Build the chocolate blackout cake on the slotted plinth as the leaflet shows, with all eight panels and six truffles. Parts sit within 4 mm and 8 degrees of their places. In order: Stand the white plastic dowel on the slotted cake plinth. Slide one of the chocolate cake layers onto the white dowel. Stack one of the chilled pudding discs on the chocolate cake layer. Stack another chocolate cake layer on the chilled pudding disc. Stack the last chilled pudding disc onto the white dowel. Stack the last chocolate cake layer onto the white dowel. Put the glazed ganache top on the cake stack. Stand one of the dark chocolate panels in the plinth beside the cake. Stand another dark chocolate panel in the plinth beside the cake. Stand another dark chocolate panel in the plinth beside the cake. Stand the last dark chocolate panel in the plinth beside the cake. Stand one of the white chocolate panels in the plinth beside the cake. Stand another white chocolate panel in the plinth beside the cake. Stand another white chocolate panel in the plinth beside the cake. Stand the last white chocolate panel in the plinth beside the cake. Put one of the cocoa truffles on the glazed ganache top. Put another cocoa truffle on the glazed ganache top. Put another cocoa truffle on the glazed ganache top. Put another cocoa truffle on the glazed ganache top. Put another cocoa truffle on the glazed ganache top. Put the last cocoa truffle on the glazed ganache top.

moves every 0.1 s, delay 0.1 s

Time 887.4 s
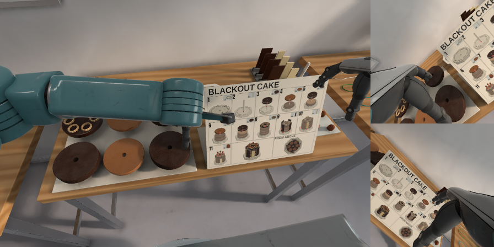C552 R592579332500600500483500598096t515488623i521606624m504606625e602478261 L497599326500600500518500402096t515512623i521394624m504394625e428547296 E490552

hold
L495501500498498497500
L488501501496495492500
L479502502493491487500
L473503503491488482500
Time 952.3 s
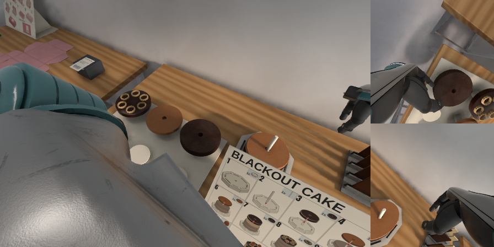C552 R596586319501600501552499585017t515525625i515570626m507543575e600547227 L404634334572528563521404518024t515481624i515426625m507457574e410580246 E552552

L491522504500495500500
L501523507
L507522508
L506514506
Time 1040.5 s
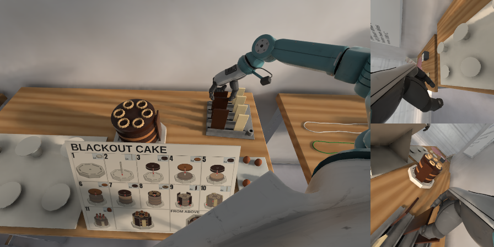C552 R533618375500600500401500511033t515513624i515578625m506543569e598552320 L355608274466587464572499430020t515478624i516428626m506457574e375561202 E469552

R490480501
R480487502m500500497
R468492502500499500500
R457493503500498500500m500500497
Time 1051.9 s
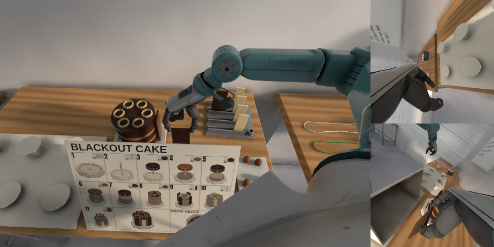C552 R490607328499599483400500505033t515513624i516578626m506545562e586556327 L355607274466587464572499430020t515478624i516428626m506457574e375561202 E469552

R447493491
R446493496500498501500
R447494499e449504512
R451495502500499501500
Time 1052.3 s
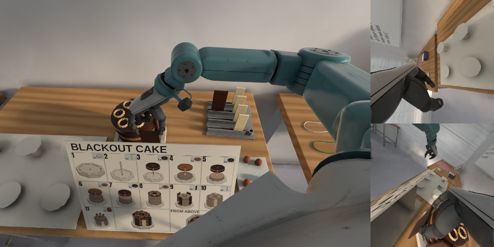C552 R467604325499598482400500502033t515513624i516578626m506545562e564561334 L355607274466587464572499430020t515478624i516428626m506457574e375561202 E469552

R460496504500499501500
R471499506
R484505510501499500500
R493511513
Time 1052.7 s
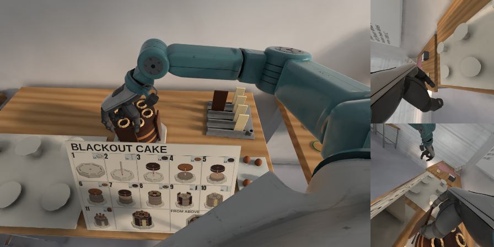C552 R454604328500598482400500500033t515513624i516578626m506545562e550561335 L355608274466587464572499430020t515478624i516428626m506457574e375561202 E469552

R498517512
R499522508
R500523504
R500520501
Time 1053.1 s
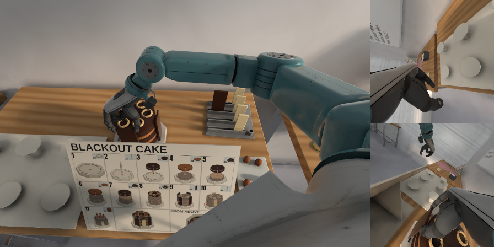C552 R454612331499598482400499500033t515513624i516578626m506545562e549565333 L355608274466587464572499430020t515478624i516428626m506457574e375561202 E469552

R501513500
hold
hold
hold
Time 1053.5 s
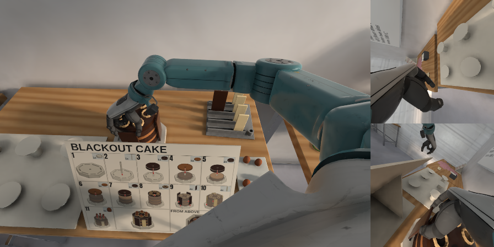C552 R454616331499599483400499500033t515513624i516578626m506545562e549566333 L355608274466587464572499430020t515478624i516428626m506457574e375561202 E469552

hold
R500501502t503517498i501484497
R500502504500501500500
R500502505
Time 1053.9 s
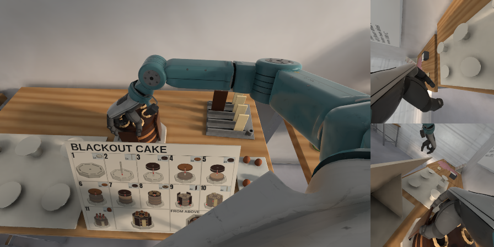C552 R454616332499599483400499501033t516513624i515578625m506545562e549566333 L355608274466587464572499430020t515478624i516428626m506457574e375561202 E469552

R500503505500501500500
R500504503t500517498
R500505501
R500505500
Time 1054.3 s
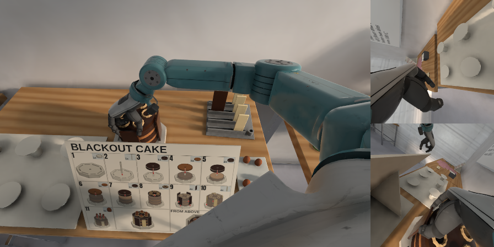C552 R454618334499598483400499501033t517513624i515578625m506545562e549567332 L355608274466587464572499430020t515478624i516428626m506457574e375561202 E469552

R500506500
R500500500
hold
hold
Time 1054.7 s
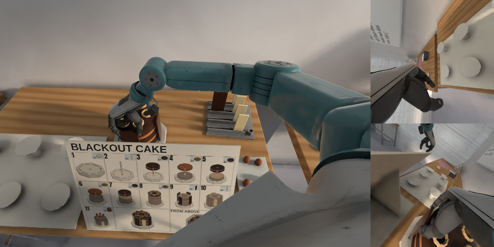C552 R454618333499599483400499501033t516513624i515577625m506545562e549567332 L355608274466587464572499430020t515478624i516428626m506457574e375561202 E469552

hold
hold
hold
hold
